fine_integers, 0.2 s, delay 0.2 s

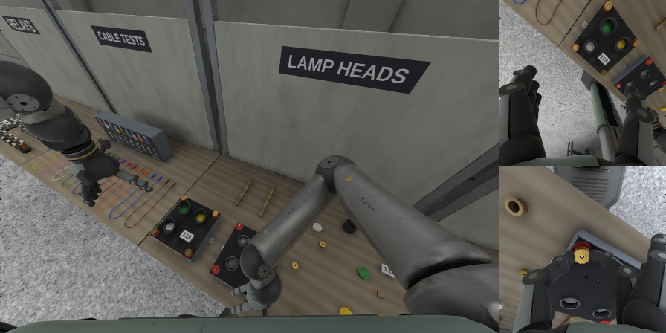R 204 -37 82, 0 0 -100, -13 99 0, 19, tips 0 -20 144, 23 97 134, 0 16 145, -23 95 135. L 425 382 390, -1 0 -100, 17 -98 0, 126, tips 0 76 145, 23 -74 147, 0 -74 147, -23 -74 147. Base. Camera 135 2 801, 69 -1 -73, -1 -100 0
20356,-3743,8182,2078,-31306,-17,1858,0,-2020,14410,2303,9653,13433,0,1608,14538,-2303,9510,13533,42514,38158,39013,31257,2746,-104,12610,0,7573,14486,2303,-7403,14656,0,-7403,14656,-2303,-7403,14656,0,0,0

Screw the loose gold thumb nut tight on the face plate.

20272,-3680,8258,-2493,-31255,-39,323,0,680,13010,2303,8953,13933,0,-2192,12138,-2303,8926,13977,42496,38104,39034,31259,2745,-100,12610,0,7573,14486,2303,-7403,14656,0,-7403,14656,-2303,-7403,14656,0,-2,-2
